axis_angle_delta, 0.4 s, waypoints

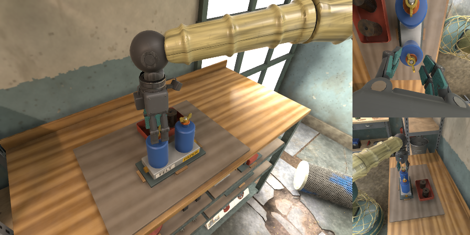R 645 179 195, -2 0 -100, -100 1 2, 56. Camera 246 272 593, 71 -27 -65, -35 -94 1

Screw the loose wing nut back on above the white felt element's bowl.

position: 0.0 0.0 0.0; rotation: -0.13 -0.30 0.94 0.5; gripper: 1.8
